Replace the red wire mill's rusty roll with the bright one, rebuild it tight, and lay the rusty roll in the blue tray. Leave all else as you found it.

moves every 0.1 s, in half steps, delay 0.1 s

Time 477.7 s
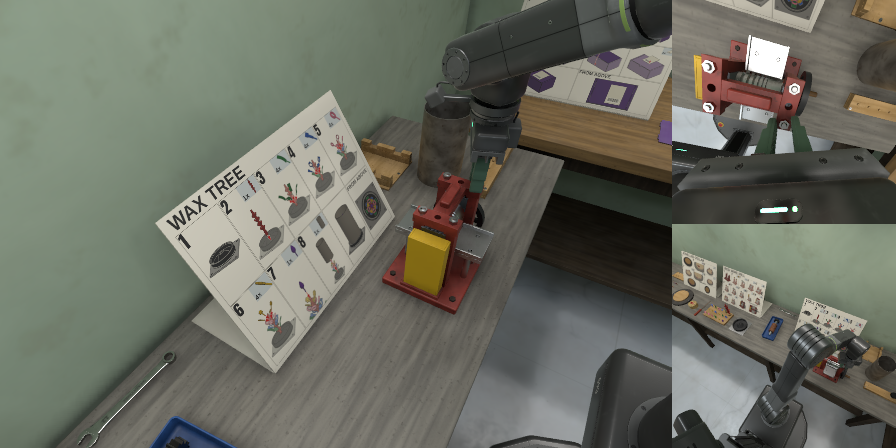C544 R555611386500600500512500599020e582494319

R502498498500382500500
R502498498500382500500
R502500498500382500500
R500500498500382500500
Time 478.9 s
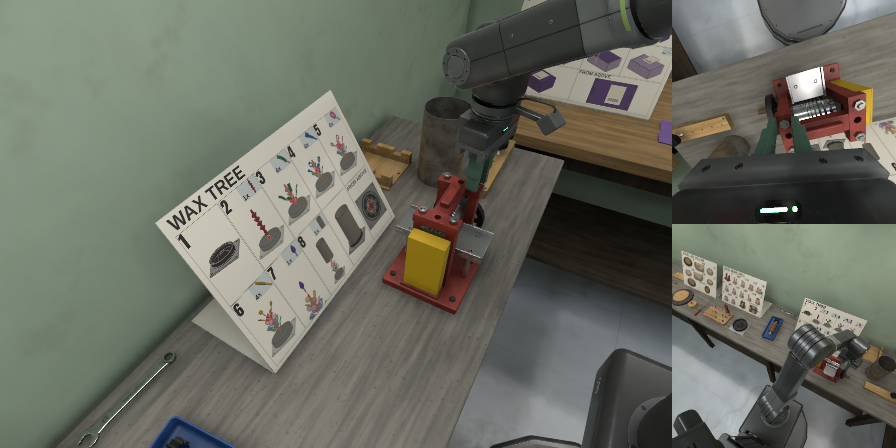C544 R555611386500600500450500414020e582494319

R500498498500382500500
R502498498502382500500
R502500498502384500500
R500500498500384500500
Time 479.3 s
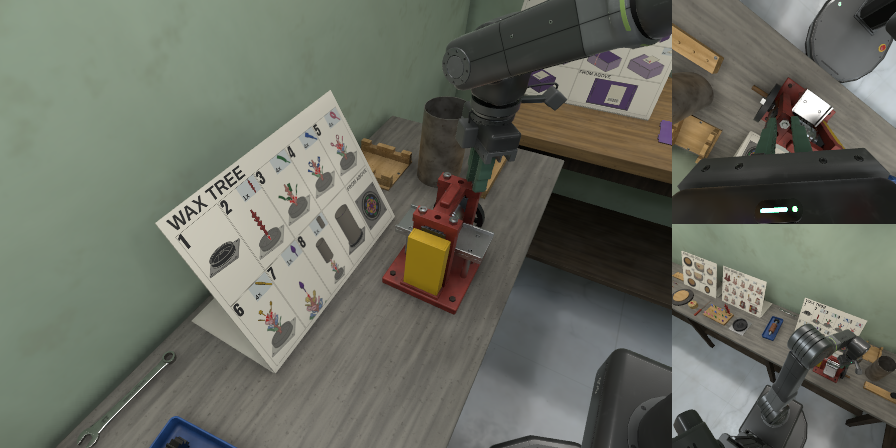C544 R555611386500600500534500406020e582494319

R500498498500382500500
R500498498500382500500
R502498498500382500500
R500500498500408500500
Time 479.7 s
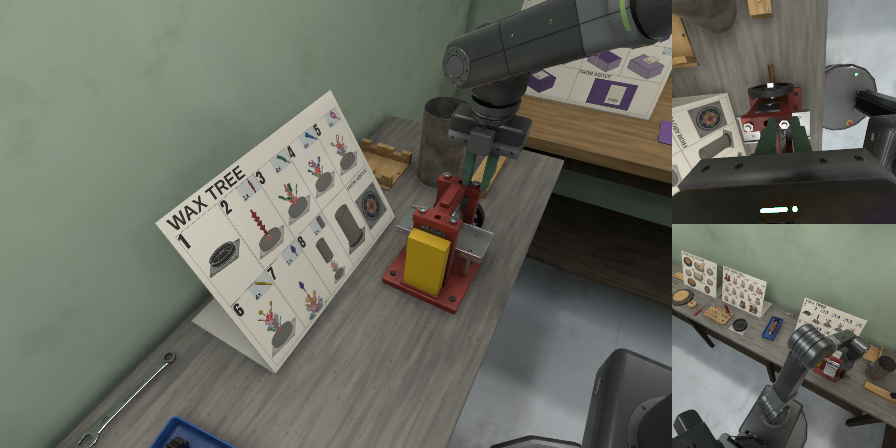C544 R555611386500600500594500465020e582494319

R500500498502456500500
R500498498502488500500
hold
hold
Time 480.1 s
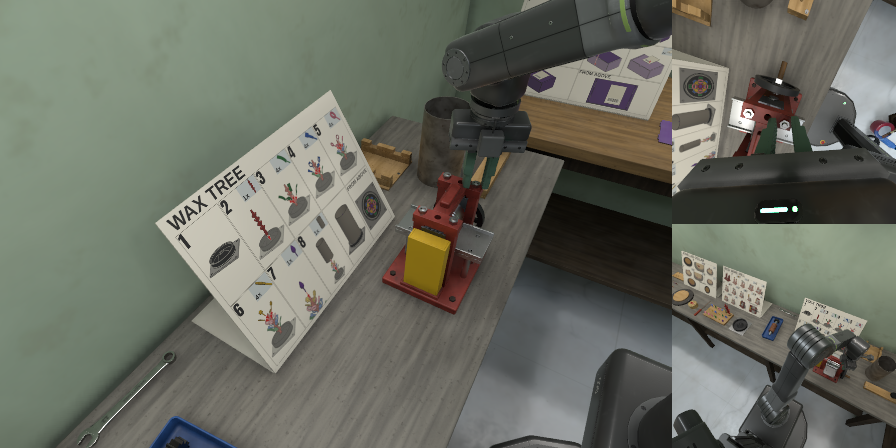C544 R555611386500600500599500485020e582494319

R502500498500502500480
hold
hold
R500498498
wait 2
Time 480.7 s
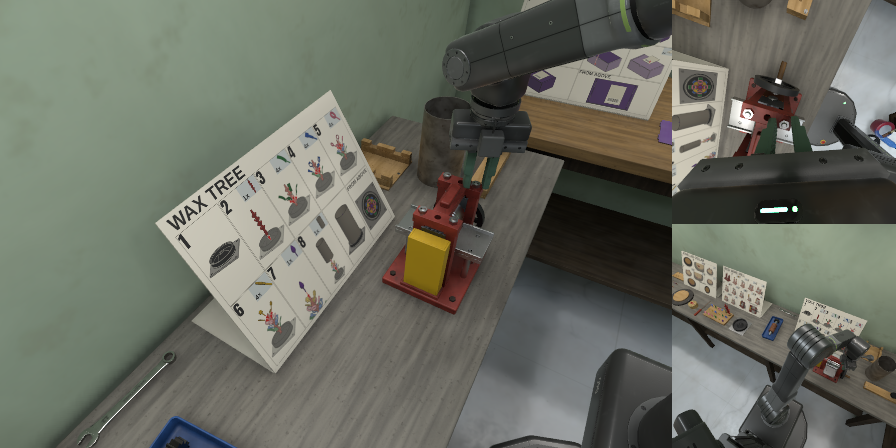C544 R555611386500600500599500484020e582494319

hold
hold
hold
hold
R500498498500524502500
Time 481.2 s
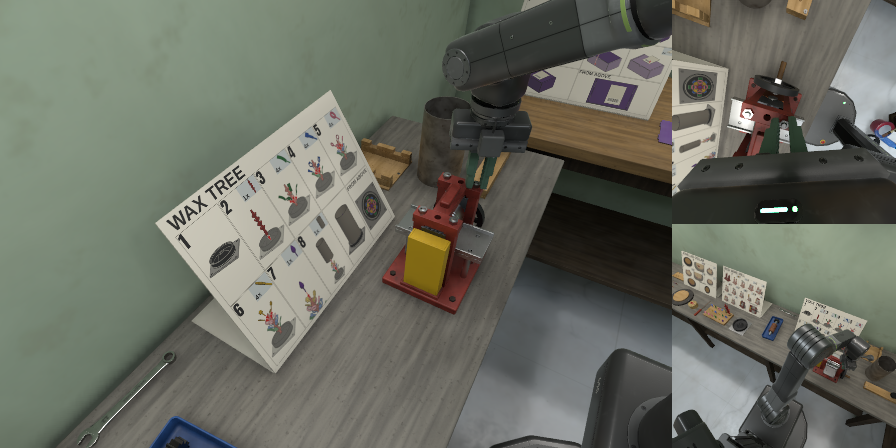C544 R555611386500600500599500484012e582494319

R500498498500568502500
R500498498500598500500
R500498498500608500500
R500498498500610500500
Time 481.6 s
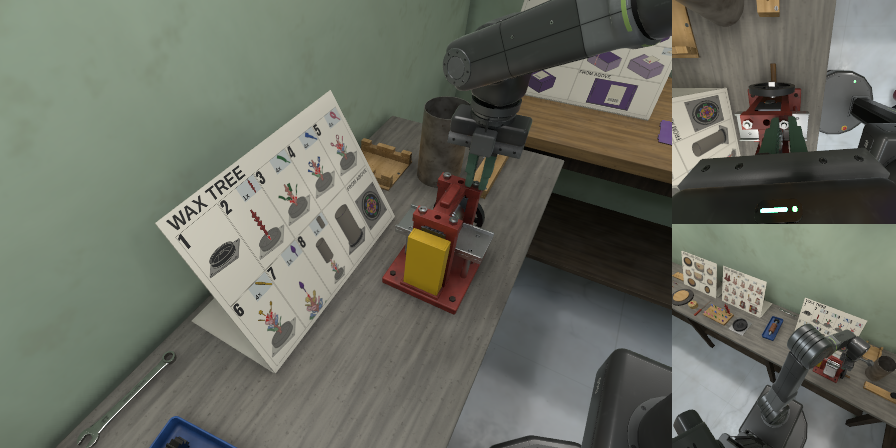C544 R555611386500600500578500437012e582494319

R500498498500610500500
R500498500500610500500
R500498500500610500500
R500498500500610500500
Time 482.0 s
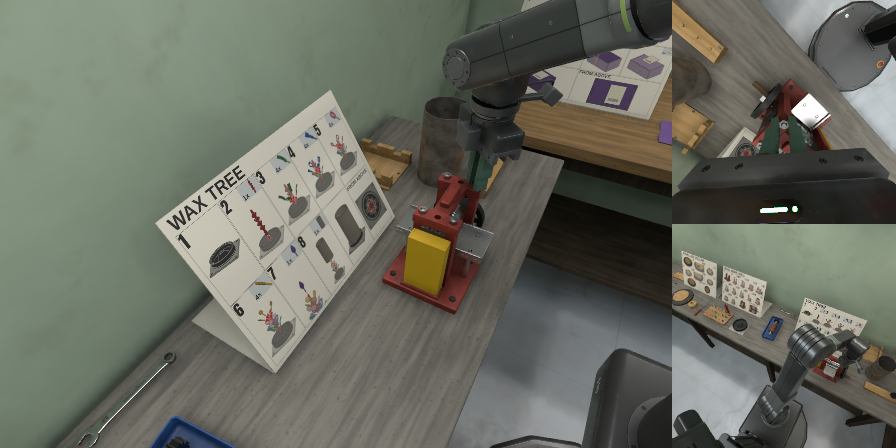C544 R555611386500600500507500400012e581494319

R500498500502610500500
R500498500502612500500
R500498500500612500500
R500498500500610500500
